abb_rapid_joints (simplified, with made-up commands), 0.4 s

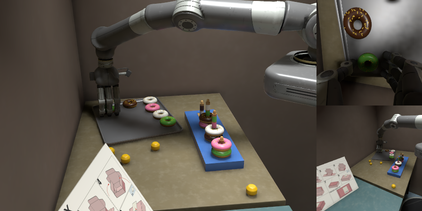R joints -29 80 -41 45 -111 -77 57, 791 196 30, 3 4 -100, -79 61 0, 69, tips 0 -48 175, 30 45 178, 0 45 178, -30 45 178. Torso joints 809. Camera -207 1144 629, 56 -72 -40, -80 -60 -3
MoveAbsJ [-29.2,79.6,-41.4,45.0,-110.6,-77.0,57.0], v10, fine, tool0;
g_MoveTo 69.3;
Set_thumb [0.0,-47.6,175.4];
Set_index [30.3,45.3,177.7];
Set_middle [0.0,45.0,178.2];
Set_ring [-30.3,45.2,177.7];
Set_torso [809.0];

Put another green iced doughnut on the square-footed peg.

MoveAbsJ [-29.2,79.5,-41.4,45.0,-110.6,-77.0,56.9], v10, fine, tool0;
g_MoveTo 56.4;
Set_thumb [0.0,-40.6,175.4];
Set_index [30.3,37.9,177.7];
Set_middle [0.0,37.5,178.2];
Set_ring [-30.3,37.8,177.8];
